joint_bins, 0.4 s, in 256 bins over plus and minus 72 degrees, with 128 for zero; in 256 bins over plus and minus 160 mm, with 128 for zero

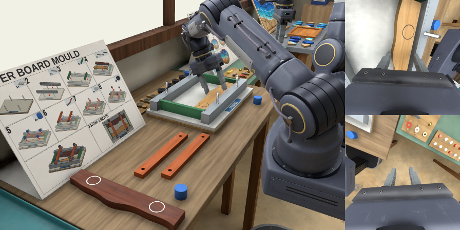R joints 32 1 -8 100 -16 67 -64, 301 -485 192, 0 0 -100, 48 -88 0, 36. L joints -32 74 12 52 -10 87 -43, 430 -153 60, -43 0 -91, -91 -1 43, 62. Torso joints 450. Base. Camera 5 892 515, 45 -77 -45, -86 -50 0

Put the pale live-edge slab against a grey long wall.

128 128 128 128 128 128 128 83 128 127 128 130 128 126 129 143 128 128 128 128
